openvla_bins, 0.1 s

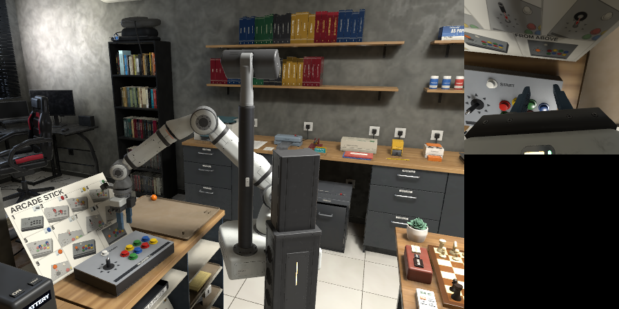R -427 274 1349, -1 97 26, 27 -25 93, 47. Base. Camera 1533, 0 -96 -27

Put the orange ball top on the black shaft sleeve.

128 125 145 127 143 132 108 128 128 128
